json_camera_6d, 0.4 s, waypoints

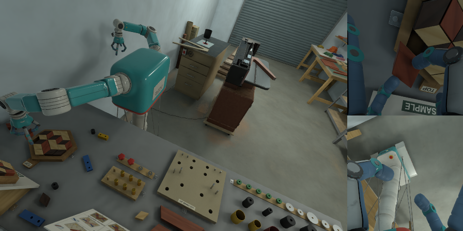R -473 -557 1465, -20 72 66, 98 13 15, 40, tips 0 -27 112, 97 0 108, 0 27 111, -96 0 109. L -768 92 895, -20 73 65, 75 -31 58, 27, tips 0 21 111, 80 0 120, 0 -20 111, -80 0 120. Base. Camera 893, 19 -73 -66
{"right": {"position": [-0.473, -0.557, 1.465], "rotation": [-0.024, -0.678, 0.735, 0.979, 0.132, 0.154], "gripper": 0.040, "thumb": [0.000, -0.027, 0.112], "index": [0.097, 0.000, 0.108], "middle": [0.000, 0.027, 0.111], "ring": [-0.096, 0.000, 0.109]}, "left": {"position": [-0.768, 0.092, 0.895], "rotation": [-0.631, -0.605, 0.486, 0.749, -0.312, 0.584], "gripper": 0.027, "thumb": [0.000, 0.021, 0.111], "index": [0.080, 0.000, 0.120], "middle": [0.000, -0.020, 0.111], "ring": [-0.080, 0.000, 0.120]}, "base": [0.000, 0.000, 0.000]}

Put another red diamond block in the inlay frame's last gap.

{"right": {"position": [-0.473, -0.557, 1.465], "rotation": [-0.024, -0.678, 0.735, 0.979, 0.133, 0.155], "gripper": 0.040, "thumb": [0.000, -0.028, 0.112], "index": [0.096, 0.000, 0.108], "middle": [0.000, 0.027, 0.111], "ring": [-0.096, 0.000, 0.109]}, "left": {"position": [-0.757, 0.110, 0.913], "rotation": [-0.591, -0.621, 0.515, 0.783, -0.287, 0.553], "gripper": 0.012, "thumb": [0.000, 0.011, 0.104], "index": [0.085, 0.000, 0.117], "middle": [0.000, -0.003, 0.100], "ring": [-0.076, 0.000, 0.122]}, "base": [0.000, 0.000, 0.000]}
